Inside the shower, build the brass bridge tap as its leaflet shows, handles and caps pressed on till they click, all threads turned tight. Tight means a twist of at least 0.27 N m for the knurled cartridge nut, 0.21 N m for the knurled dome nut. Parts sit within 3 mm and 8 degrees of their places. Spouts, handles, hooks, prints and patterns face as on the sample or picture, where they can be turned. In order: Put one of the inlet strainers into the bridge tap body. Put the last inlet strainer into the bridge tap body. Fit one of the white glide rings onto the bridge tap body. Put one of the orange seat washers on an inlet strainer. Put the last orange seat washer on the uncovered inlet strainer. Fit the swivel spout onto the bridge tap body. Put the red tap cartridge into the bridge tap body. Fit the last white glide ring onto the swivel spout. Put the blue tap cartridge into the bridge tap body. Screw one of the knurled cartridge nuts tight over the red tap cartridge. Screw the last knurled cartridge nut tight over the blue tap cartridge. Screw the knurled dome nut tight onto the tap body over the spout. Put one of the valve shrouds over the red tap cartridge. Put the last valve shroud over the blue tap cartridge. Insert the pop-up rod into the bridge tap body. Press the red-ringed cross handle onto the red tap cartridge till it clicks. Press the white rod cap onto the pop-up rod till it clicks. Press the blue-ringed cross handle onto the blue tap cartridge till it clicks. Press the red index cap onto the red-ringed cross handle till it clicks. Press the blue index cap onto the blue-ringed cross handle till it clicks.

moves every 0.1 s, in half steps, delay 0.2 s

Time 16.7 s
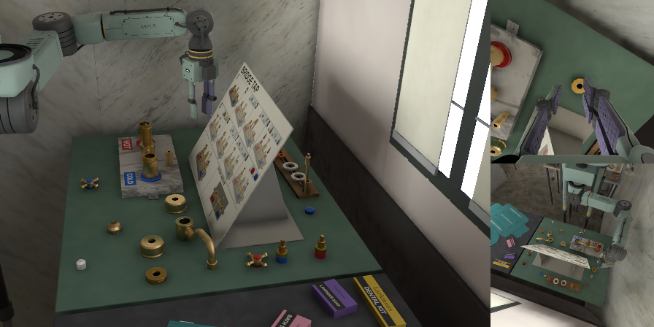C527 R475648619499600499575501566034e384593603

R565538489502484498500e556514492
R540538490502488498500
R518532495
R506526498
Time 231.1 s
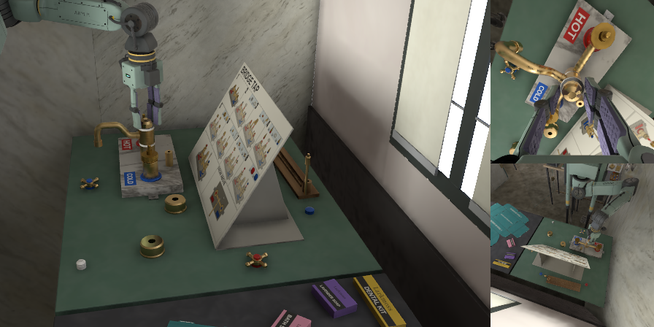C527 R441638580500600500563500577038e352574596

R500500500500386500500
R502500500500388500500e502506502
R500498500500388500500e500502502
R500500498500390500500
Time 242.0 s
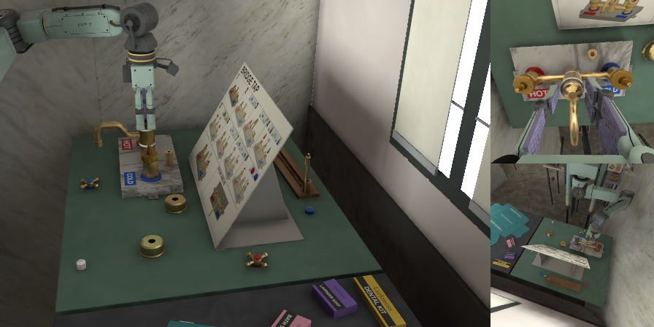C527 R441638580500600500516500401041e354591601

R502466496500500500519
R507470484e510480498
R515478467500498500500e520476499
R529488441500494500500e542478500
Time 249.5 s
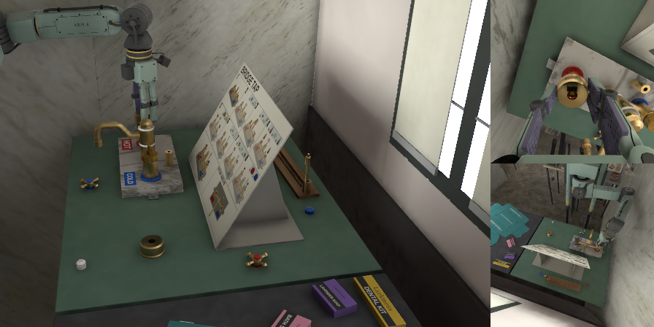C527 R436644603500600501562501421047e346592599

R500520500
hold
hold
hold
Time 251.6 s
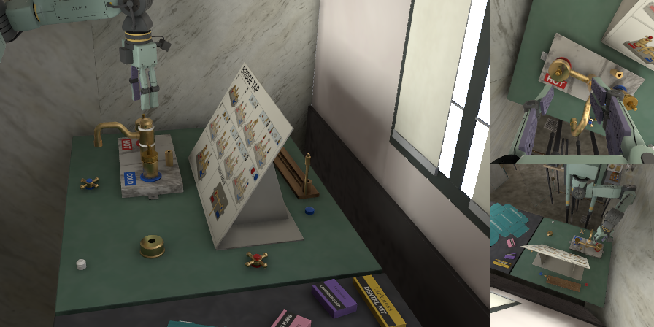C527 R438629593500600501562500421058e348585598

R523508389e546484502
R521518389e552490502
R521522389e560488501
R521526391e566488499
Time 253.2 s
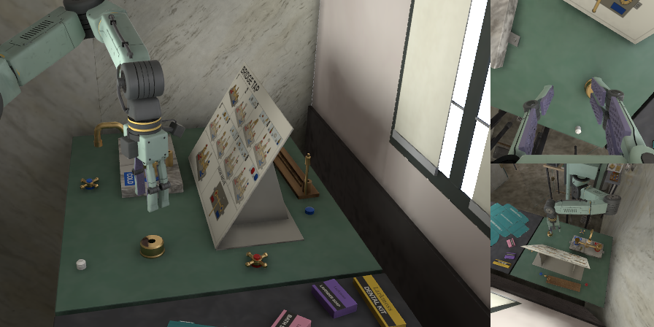C527 R454648503499600501563501423058e412574584

R508532458
R503528482
R500522496
R500514500
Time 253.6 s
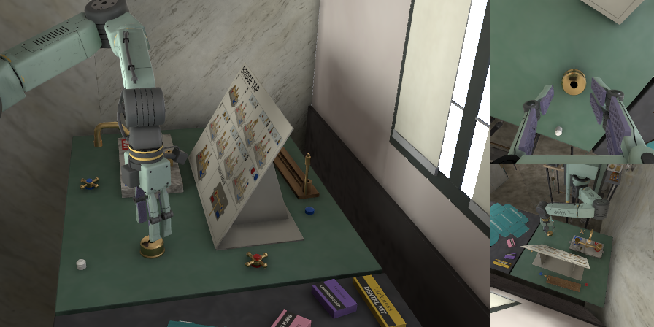C527 R457656490499600501563501423058e426576573

hold
hold
hold
R500508500
R500516500
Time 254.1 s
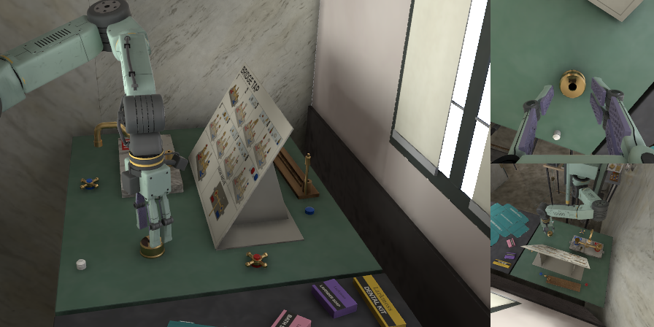C527 R457658490500600501563501423058e427578573

R500526500
R500530500
R500528500e506508496
R500522500
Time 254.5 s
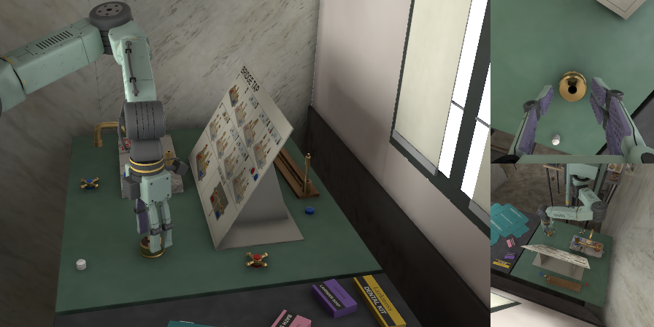C527 R457662490500600501563501423058e428580573

R500510500
hold
hold
R500500500500500500484
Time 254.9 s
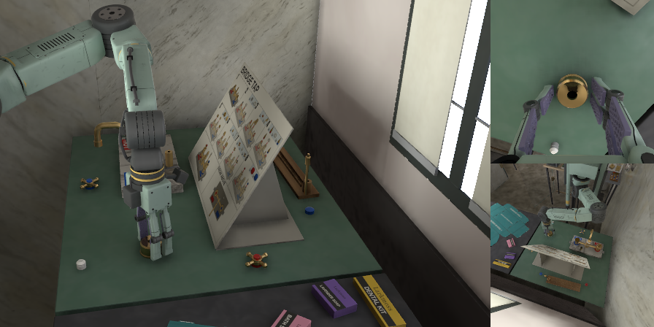C527 R457666490500600501563501423058e429582573

hold
hold
hold
hold
hold
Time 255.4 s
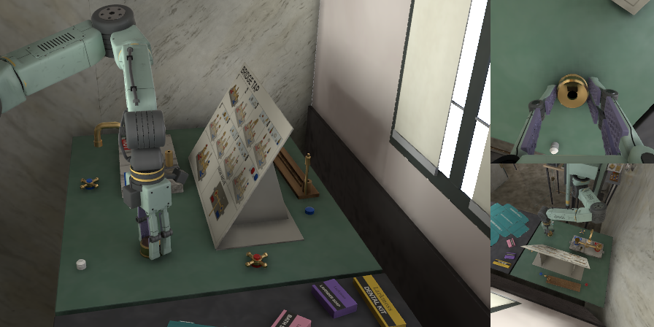C527 R457666490500600501563501423048e429582573

R500500500500500500492
hold
hold
hold
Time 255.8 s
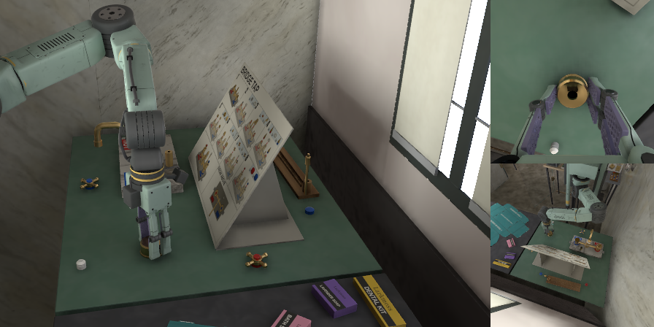C527 R457666490500600501563501423047e429582573

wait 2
R500490502
R500482504
R497472514
R495464528
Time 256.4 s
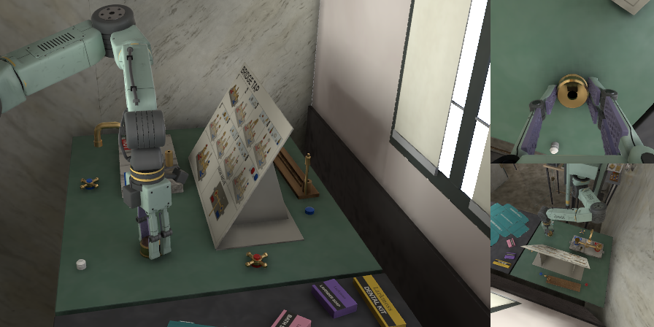C527 R457665490500600501563501423047e428581573

R492456554e446478540
R489450576500498500500e424474553
R484448591e405476560
R484450595e402482554
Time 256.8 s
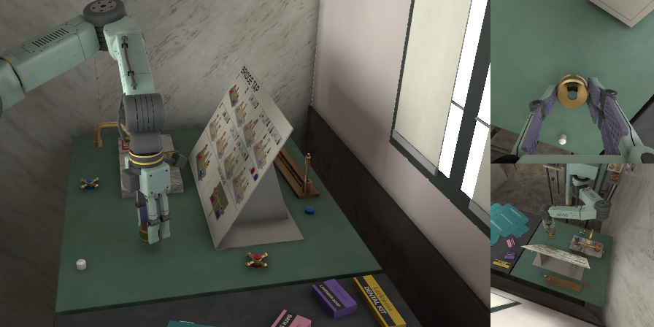C527 R456658496500600501563500423047e422578578

R484452599e400486548
R486454599500498500500e398490542
R484454601e398494534
R484454601e405498526
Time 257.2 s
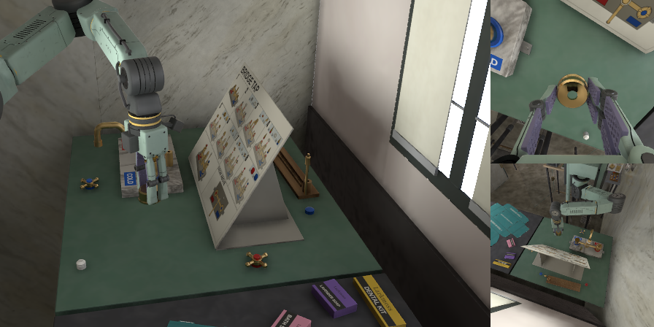C527 R453647516500600500564500423047e401574590

R484454601502498502500e411500520
R484458599e419502514
R486466593e427504511
R486476583e440504505
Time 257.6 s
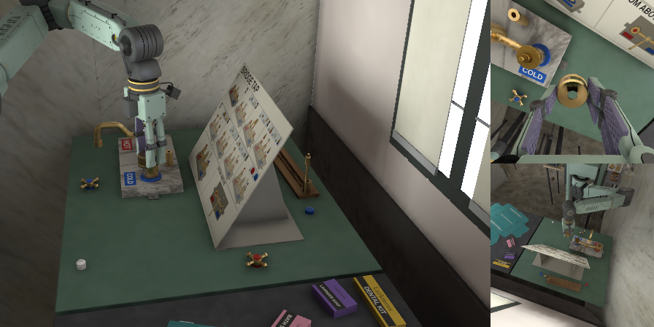C527 R449638537500600500565500424047e380574596

R491492560e460506504
R494508538
R497518518
R500520506
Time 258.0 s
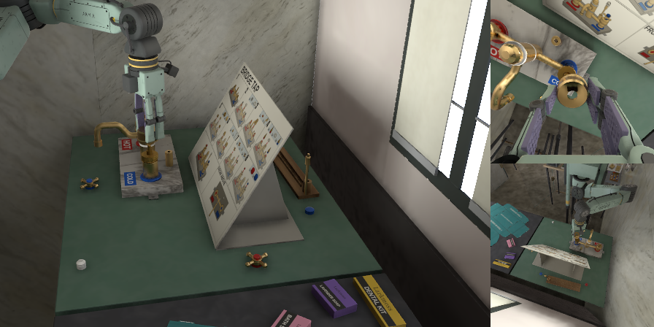C527 R447632554500600500565500424047e367575598

R502512500
hold
hold
hold
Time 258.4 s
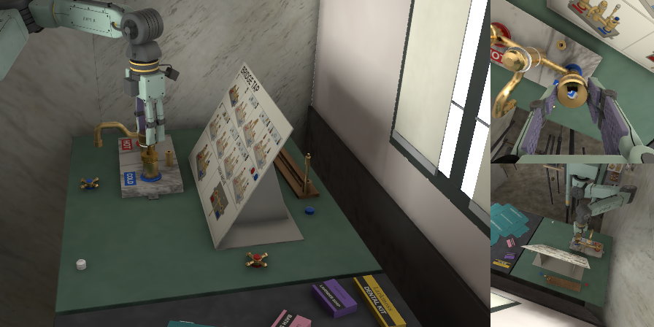C527 R446636557499600500565501424047e367577598

R498506500
R498512500
R500522500
R500526500
R500530500e498510504
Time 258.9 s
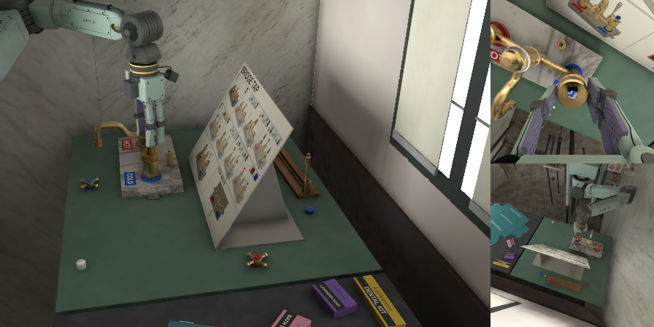C527 R446637556499600500565501424047e366578599

R500530500e498510504
R500530500e498510504
R500530500e500512504
R500526500e502508502
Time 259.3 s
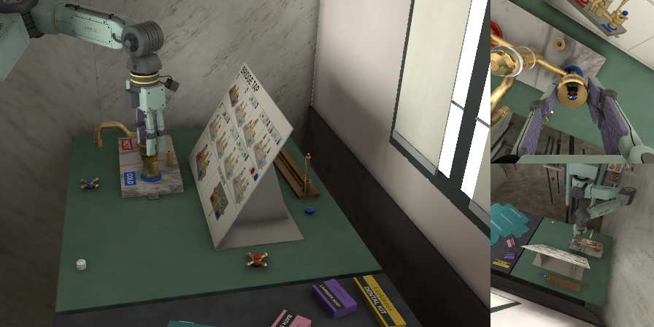C527 R446643557500600500565501424047e367581599

R500520498e502508502
hold
hold
hold
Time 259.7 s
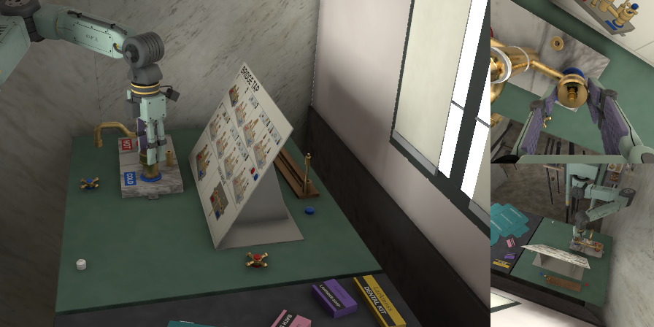C527 R446649556500600500565501424047e367583600

R500500500500498500511
hold
hold
hold
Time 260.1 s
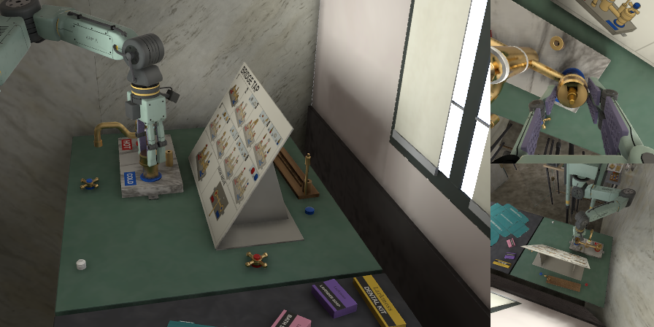C527 R446649556500600500566501425050e367583600

hold
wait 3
R500488500
R500474500
R500458500
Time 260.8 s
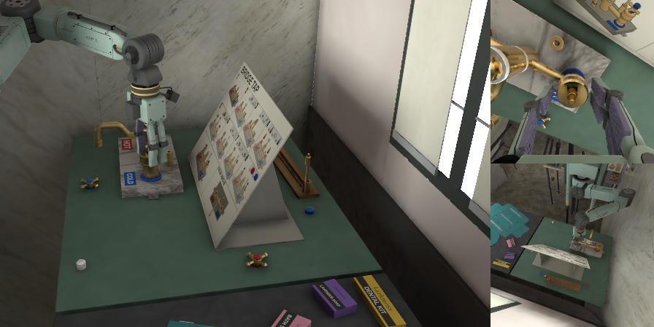C527 R446649556500600500566501425058e367583600

R500450500500500498469
R504452500e498476494
R512458499e510476492
R530452497e528474491
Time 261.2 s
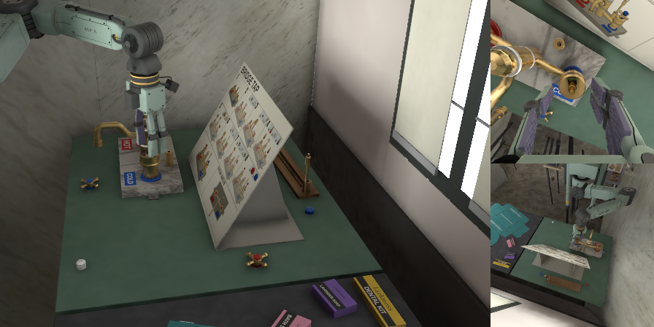C527 R446642556500600501566500425057e367580599

R548438498e545470488
R564426495e563464483
R574426493500498502500e573464479
R582428494e575466475
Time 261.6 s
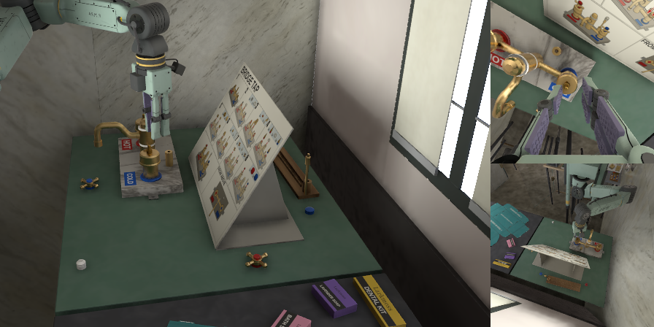C527 R452631556501600500566500425027e371574597

R586430496500498500500e579468469
R588434496e580472465
R592438496e582476462
R592444496e580480455
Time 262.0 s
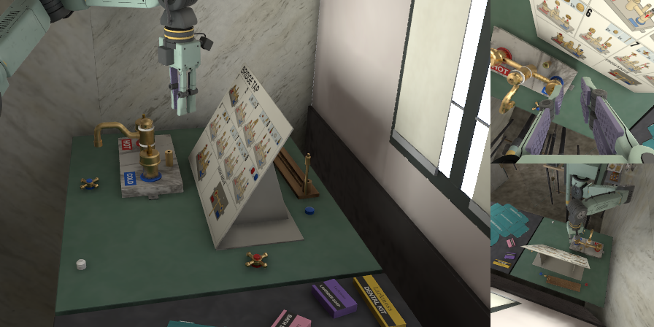C527 R468615555499600500567500426027e387567592

R594444498500498498500e584482450
R596446498e587484442
R598448498502498498500e589488434
R602454498e593492422
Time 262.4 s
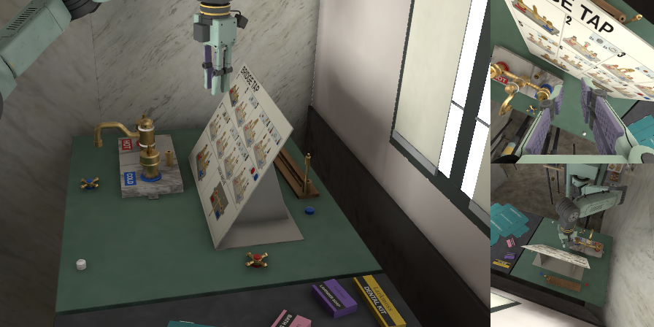C527 R488603554499600499567500426027e405563582

R602460498502498498500e594498410
R598482498e592508406
R592508494e586522404
R583546490e572534421
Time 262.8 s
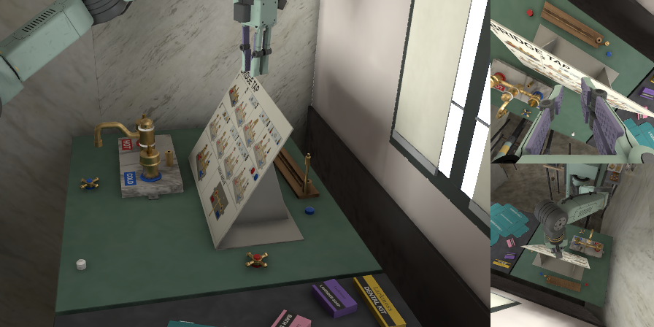C527 R509592553499600499568500427027e425561566

R571576487502498498500e555546442
R557594488e537550470
R547602486
R541606484502498498500
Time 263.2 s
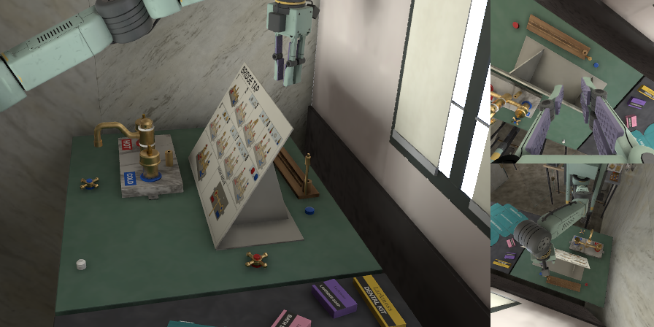C527 R525599551499600499569500427027e440568548

R537604484
R531596485
R523584489
R514560495
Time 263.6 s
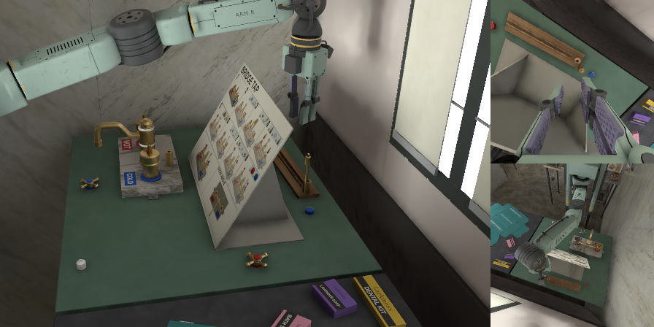C527 R534621547500600500570500428027e446579545

R508538496
R502516498
R500504500
hold
